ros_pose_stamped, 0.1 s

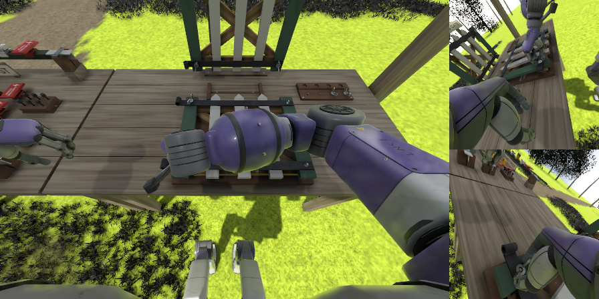R 334 139 911, -1 1 -100, 79 61 0, 16, tips 15 25 124, 15 68 125, 6 43 74, -10 40 66. L 312 430 991, 0 0 -100, -50 87 0, 36, tips 15 -21 124, 24 -72 126, 6 -72 125, -10 -40 66. Base. Head 0 60. Camera 139 0 1331, 50 0 -87, 0 -100 0
right_pose: {position: {x: 0.3336, y: 0.1395, z: 0.9114}, orientation: {x: -0.443, y: -0.897, z: -0.002, w: 0.006}}
right_gripper: {position: 0.0159}
right_thumb: {thumb_x: 0.0148, thumb_y: 0.0251, thumb_z: 0.1244}
right_index: {index_x: 0.0146, index_y: 0.0684, index_z: 0.1253}
right_middle: {middle_x: 0.0064, middle_y: 0.0435, middle_z: 0.0743}
right_ring: {ring_x: -0.0097, ring_y: 0.0401, ring_z: 0.0663}
left_pose: {position: {x: 0.3119, y: 0.4296, z: 0.9908}, orientation: {x: -0.259, y: 0.966, z: 0.000, w: 0.001}}
left_gripper: {position: 0.0356}
left_thumb: {thumb_x: 0.0150, thumb_y: -0.0212, thumb_z: 0.1245}
left_index: {index_x: 0.0242, index_y: -0.0716, index_z: 0.1257}
left_middle: {middle_x: 0.0063, middle_y: -0.0721, middle_z: 0.1254}
left_ring: {ring_x: -0.0100, ring_y: -0.0399, ring_z: 0.0662}
base: {forward: 0.0000, left: 0.0000, turn_left: 0.000}
head: {pan: 0.002, tilt: 1.052}

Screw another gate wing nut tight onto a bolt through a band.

right_pose: {position: {x: 0.3334, y: 0.1407, z: 0.9115}, orientation: {x: -0.391, y: -0.920, z: -0.001, w: 0.006}}
right_gripper: {position: 0.0006}
right_thumb: {thumb_x: 0.0315, thumb_y: 0.0309, thumb_z: 0.1222}
right_index: {index_x: 0.0129, index_y: 0.0684, index_z: 0.1254}
right_middle: {middle_x: 0.0063, middle_y: 0.0433, middle_z: 0.0745}
right_ring: {ring_x: -0.0097, ring_y: 0.0402, ring_z: 0.0667}
left_pose: {position: {x: 0.3118, y: 0.4297, z: 0.9908}, orientation: {x: -0.259, y: 0.966, z: 0.000, w: 0.001}}
left_gripper: {position: 0.0361}
left_thumb: {thumb_x: 0.0150, thumb_y: -0.0213, thumb_z: 0.1245}
left_index: {index_x: 0.0241, index_y: -0.0721, index_z: 0.1257}
left_ring: {ring_x: -0.0105, ring_y: -0.0407, ring_z: 0.0657}
base: {forward: 0.0001, left: 0.0000, turn_left: 0.000}
head: {pan: 0.002, tilt: 1.049}
